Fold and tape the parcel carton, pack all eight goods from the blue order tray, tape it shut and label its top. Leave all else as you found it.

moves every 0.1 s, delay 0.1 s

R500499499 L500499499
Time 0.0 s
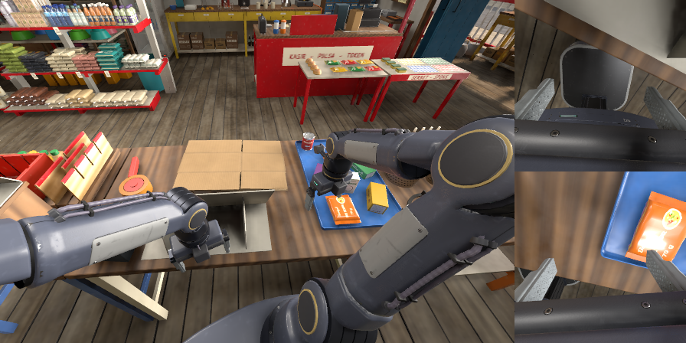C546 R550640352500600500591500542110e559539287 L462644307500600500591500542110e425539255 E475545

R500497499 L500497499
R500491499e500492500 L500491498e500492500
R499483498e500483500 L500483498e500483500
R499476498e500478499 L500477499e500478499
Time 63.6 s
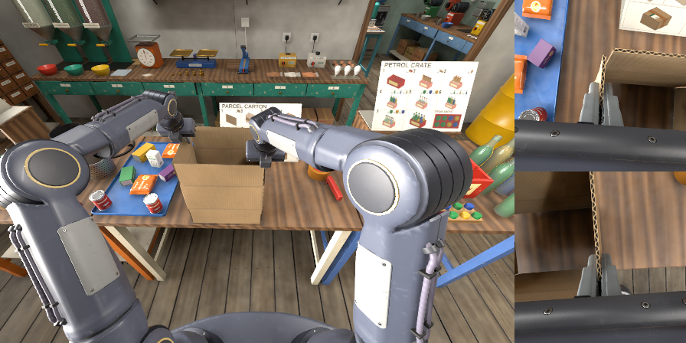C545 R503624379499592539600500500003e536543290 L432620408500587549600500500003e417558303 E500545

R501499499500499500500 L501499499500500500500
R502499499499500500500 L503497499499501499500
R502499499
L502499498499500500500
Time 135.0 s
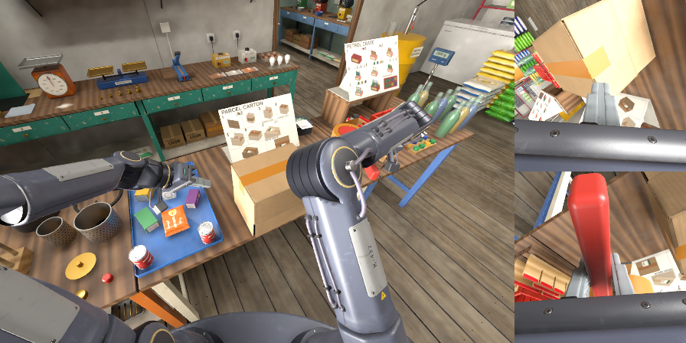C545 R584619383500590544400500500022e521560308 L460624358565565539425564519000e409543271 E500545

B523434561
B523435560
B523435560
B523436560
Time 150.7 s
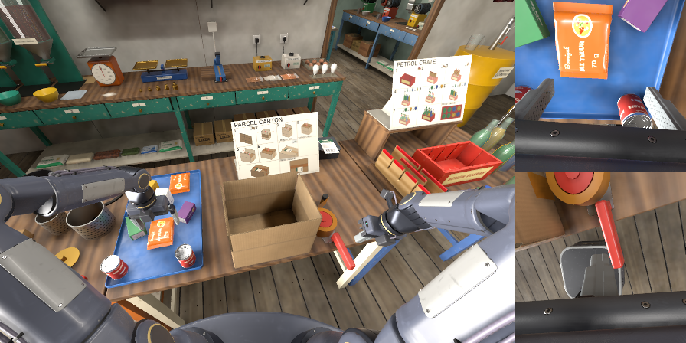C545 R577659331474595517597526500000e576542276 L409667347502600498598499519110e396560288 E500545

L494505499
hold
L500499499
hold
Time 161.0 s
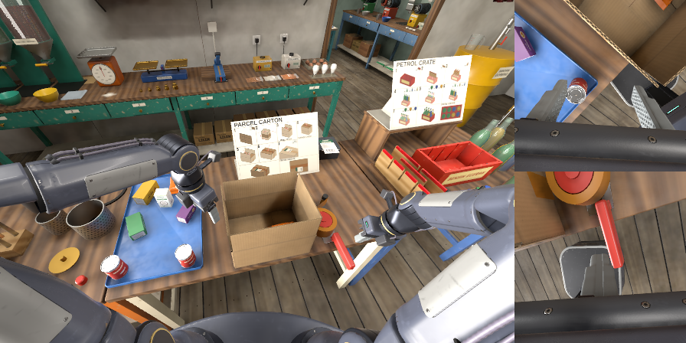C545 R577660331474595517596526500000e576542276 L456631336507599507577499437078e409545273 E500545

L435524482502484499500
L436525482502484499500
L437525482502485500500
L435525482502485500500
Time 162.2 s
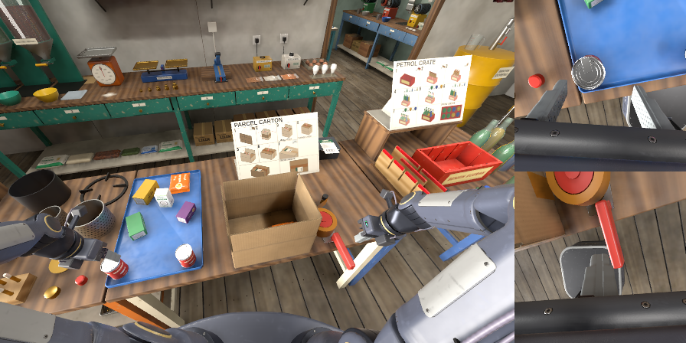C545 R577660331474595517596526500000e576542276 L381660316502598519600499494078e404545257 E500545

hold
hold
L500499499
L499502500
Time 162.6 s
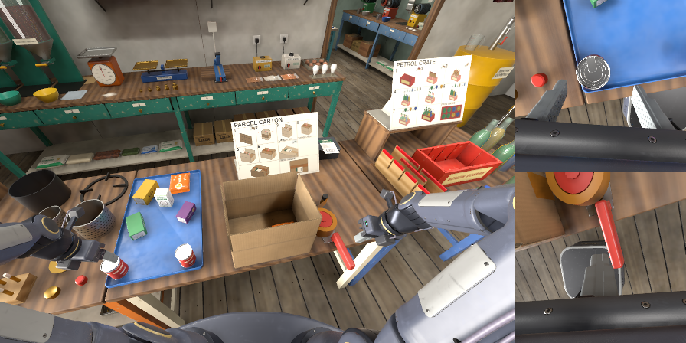C545 R577660331474595517597526500000e576542276 L379661316502598520600499496078e403545257 E500545

L496516504
L493531507
L494538507
L497538504
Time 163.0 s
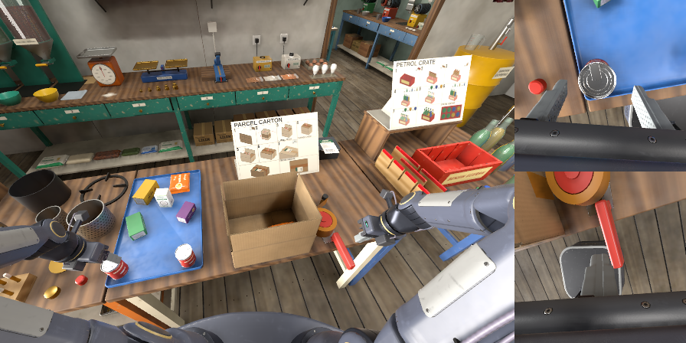C545 R577660331474595517597526500000e576542276 L377670318502598520600499496078e397550261 E500545

L500530501
L500522499
L500511498
hold
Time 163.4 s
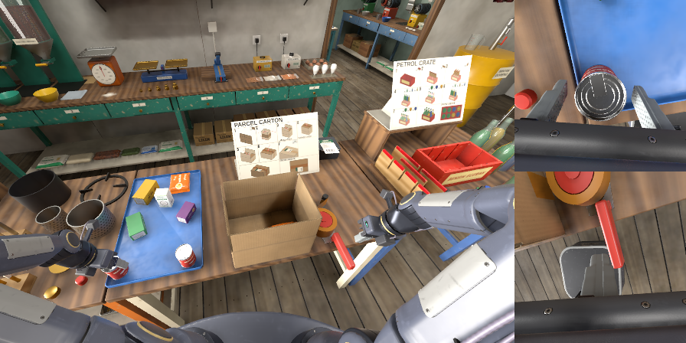C545 R577660331474595517597526500000e576542276 L376681319502598520600499495078e389558267 E500545

hold
L501499500500500500470
hold
hold
L500499499
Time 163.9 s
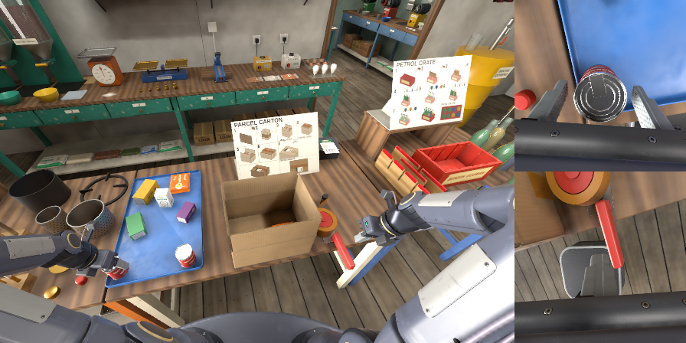C545 R577660331474595517597526500000e576542276 L376682318502598520600499496070e389558268 E500545

hold
hold
hold
L500499499500500500494
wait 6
L501499499
hold
hold
L504472500
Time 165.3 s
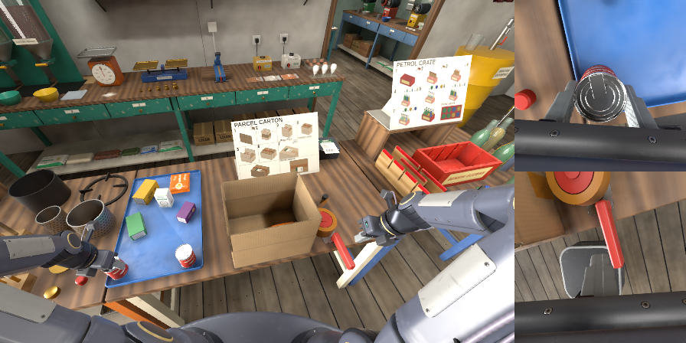C545 R577660331474595517597526500000e576542276 L376682318502598519600499496054e389558268 E500545

L510447502500499500500
L525441507500498500500
L542450513500498500500
L551460517500497500500
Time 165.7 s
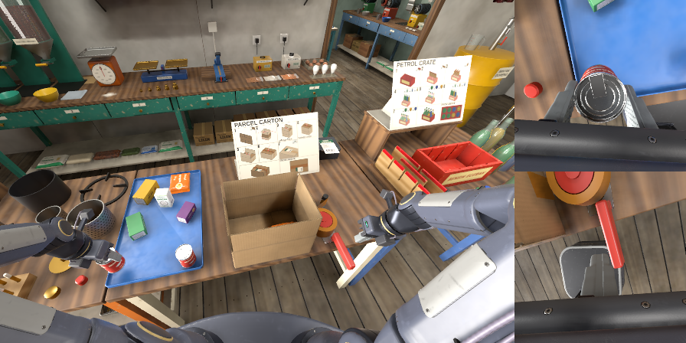C545 R577660331474595517597526500000e576542276 L379668319501598519600499497054e400548262 E500545

L554465517500497500500
L556467518500497499500
L557467518500497499500
L555468518501497499500
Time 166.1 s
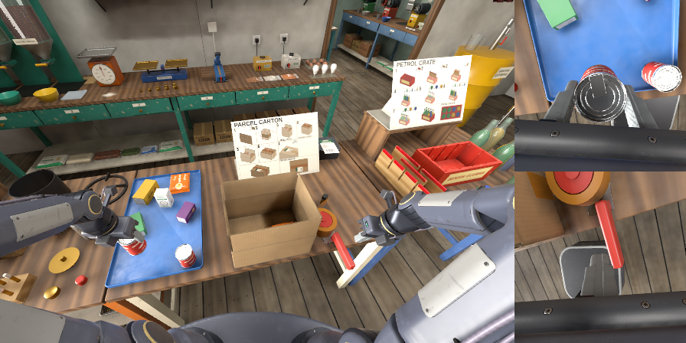C545 R577660331474595517597526500000e576542276 L404650328500598519600499502054e412541258 E500545

L555467518501497500500
L555467518500497500500
L556467519500497499500
L555468519500497499500
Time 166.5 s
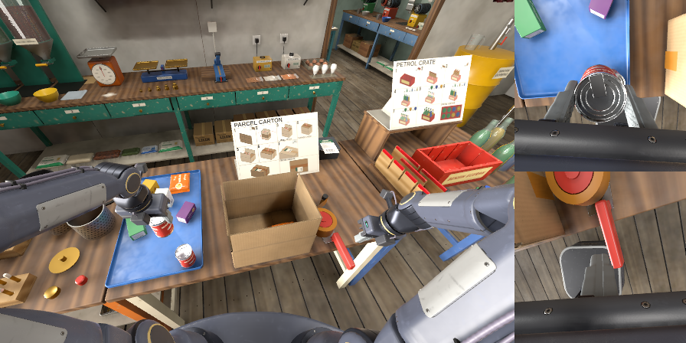C545 R577660331474595517597526500000e576542276 L427636336499598520600500506054e414540257 E500545

L556468518500497499500e492508529
L556471518500497500500
L557475519501496500500
L561482520501497500500
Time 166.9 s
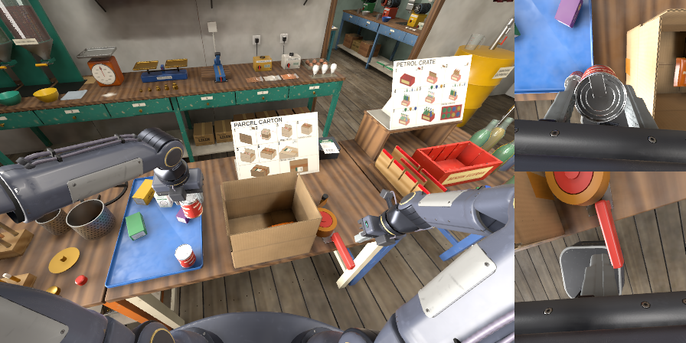C545 R577660331474595517597526500000e576542276 L451623344498598519599499511054e412543269 E500545

L562489520500497499500
L563495520500497499500
L563498520501497499500
L562499520501497500500e541518546
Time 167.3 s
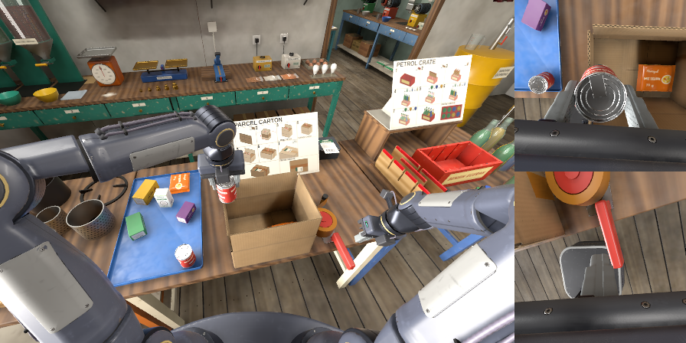C545 R577660331474595517597526500000e575542276 L474618352498598519599499515054e420548292 E500545

L562500520501497500500
L561506521500497499500
L557514521501497499500
L546531521
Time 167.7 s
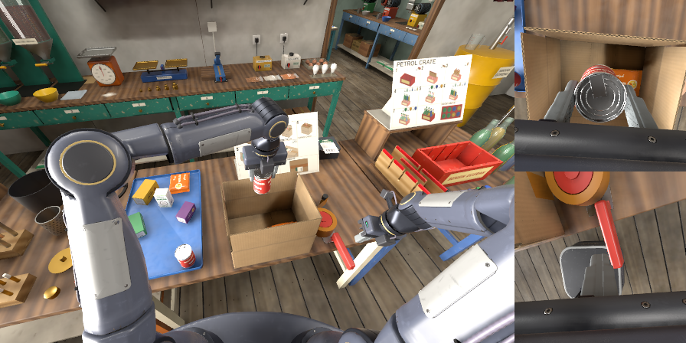C545 R577660331474595517597526500000e575542276 L500618361496598519598500520054e439556309 E500545

L531546519e531530525
L517558516
L508563513
L503563508
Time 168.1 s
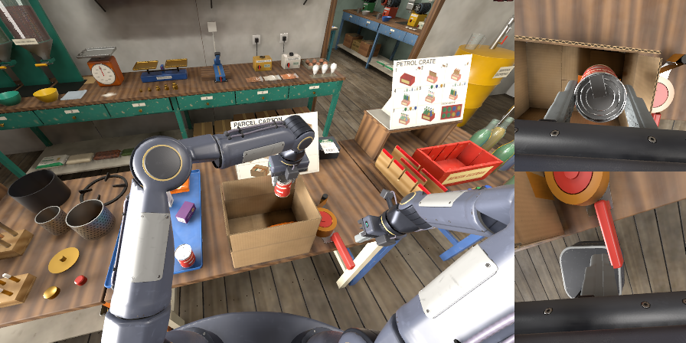C545 R577659331474595517596526500000e575542275 L519637370496598519598499522054e454568319 E500545

L500565504500500500500e507529517
L498563502e506530516
L498560500e506529514
L498548499
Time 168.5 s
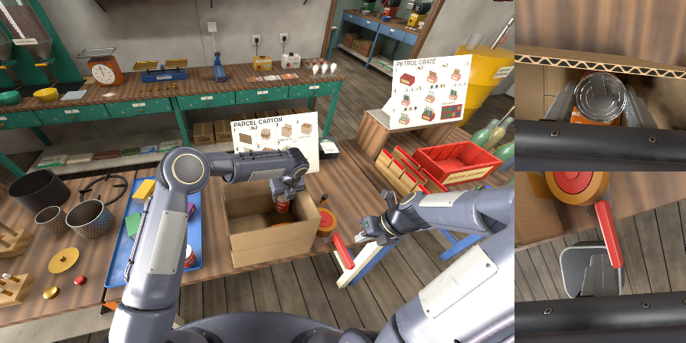C545 R577659331474595517596526500000e575542275 L521665373496598519597500522054e458580326 E500545

L498534499
L498518499
hold
hold
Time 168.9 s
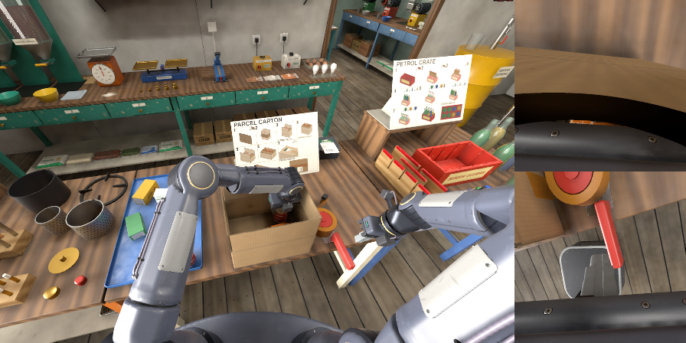C545 R577660331474595517596526500000e575542275 L520680373496598519598500522054e461587329 E500545

hold
hold
hold
L498498499
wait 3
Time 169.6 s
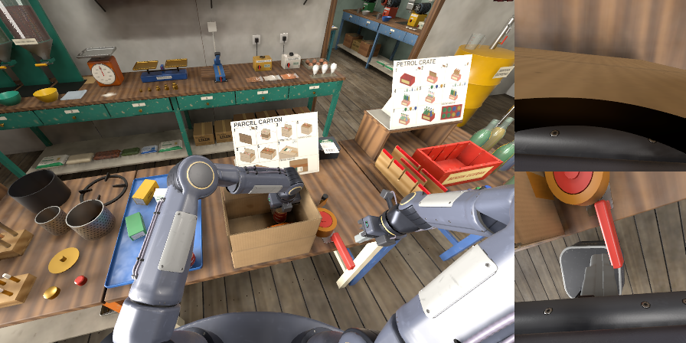C545 R577660331474595517596526500000e575542275 L520681373496598519598499522054e460587329 E500545

L499499499500500500513
hold
hold
hold
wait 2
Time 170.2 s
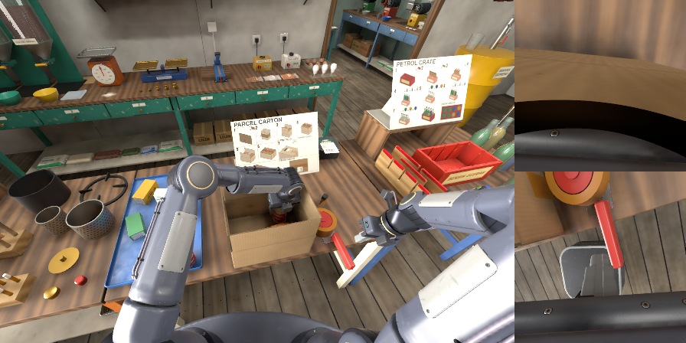C545 R577660331474595517596526500000e575542275 L520681373496598519598499522067e460587329 E500545

L499484499
L499456499
L499435498e489471488
L498428496500501500500e488469485
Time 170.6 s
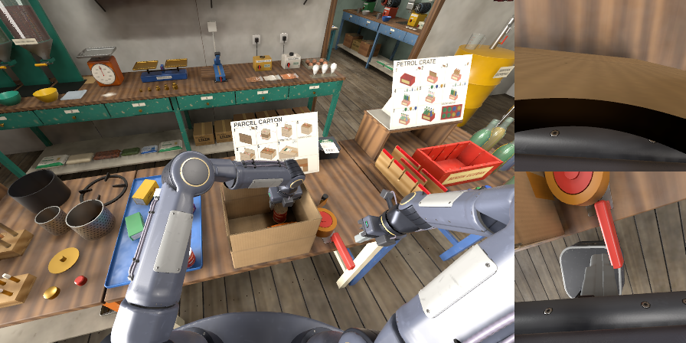C545 R577660331474595517596526500000e575542275 L520669373496598520598499522067e459583327 E500545

L494430494500502500500e487470484
L491430492501503500500e486470482
L479437493501504500500e477472482
L460452498501505500500e466477484
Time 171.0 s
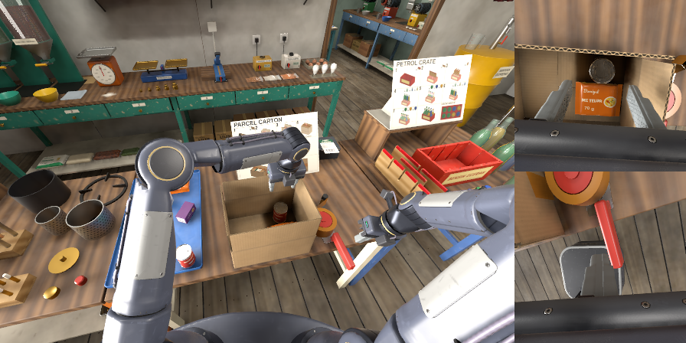C545 R577660331474595517596526500000e575542276 L517639370497598521598499518067e453569320 E500545

L443469506501504501500e456482485
L434486511501504500500e453489486
L431497513501505500512e453493485
L431500513501505500500e456496484
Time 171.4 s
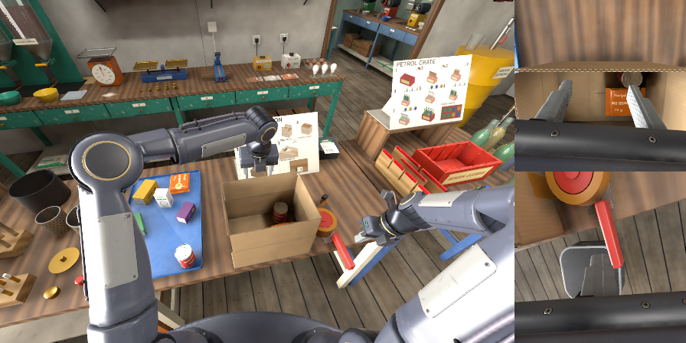C545 R577660331474595517596526500000e575542276 L497628373498597522599499513067e436561313 E500545

L432499513501504501500e460498484
L430499514501504501500
L432501513501505500500
L430504514501505500500
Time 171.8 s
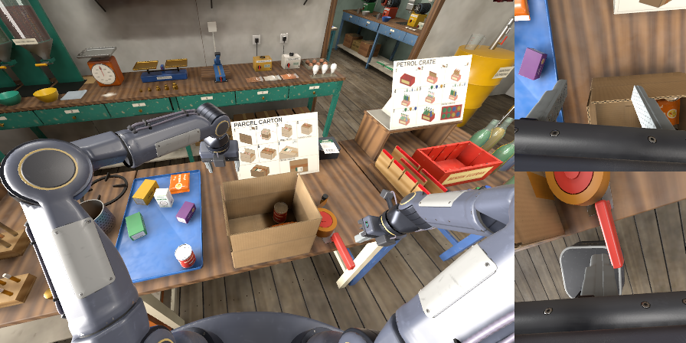C545 R577660331474595517596526500000e575542276 L464628380500597524600499505079e418559306 E500545

L433510513501504500500e471509489
L435517513502504500500e472513493
L436524513502504500500e473517496
L438528512501504501500e475520499
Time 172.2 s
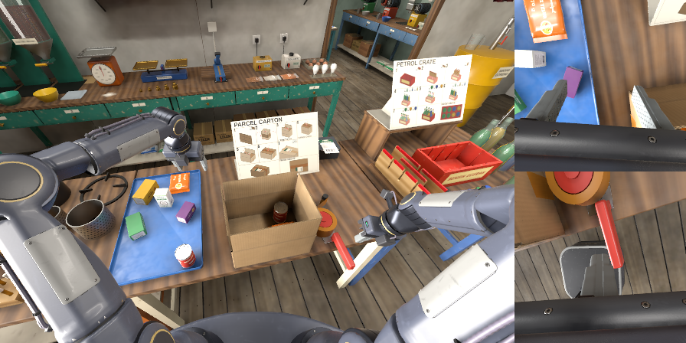C545 R577659331474595517596526500000e575542276 L439633385502597525600498499079e405562300 E500545

L438531512501505501500
L438531512502505500500
L438531512502504500500
L439531512502504500500
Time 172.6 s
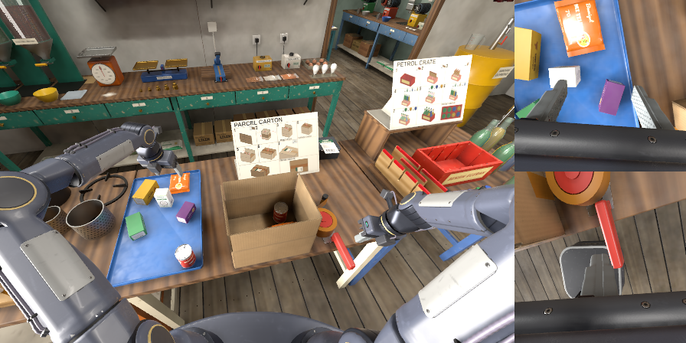C545 R577659331474595517596526500000e576542276 L410647391504596527600499491079e395572300 E500545

L439531512501505500500
L439530512501505500500e484541510
L444528511502504501500e488541511
L452524509502503501500e494536512
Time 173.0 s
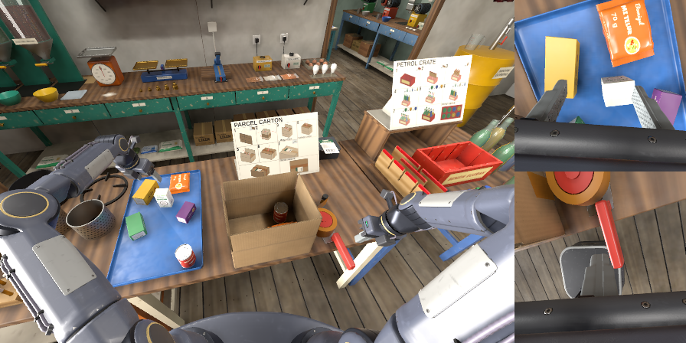C545 R577660331474595517597526500000e576542276 L384661397506596528599498484079e387587303 E500545

L467516506e498528511
L486506502e500512505
hold
hold
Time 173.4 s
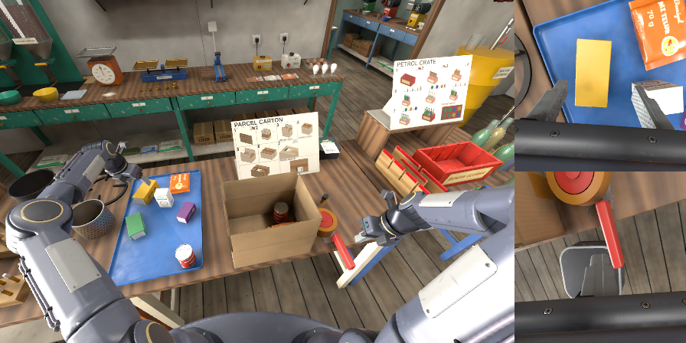C545 R577659331474595517597526500000e576542275 L372667399507595529598499482079e385598306 E500545

hold
hold
L501498500
L503498500
hold
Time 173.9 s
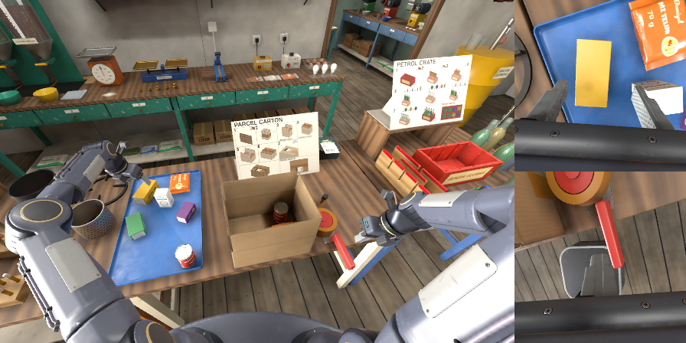C545 R577659331474595517597526500000e576542275 L372667399506595529598499482079e385598306 E500545

hold
hold
L497515506500499500500
L494531511500498500500
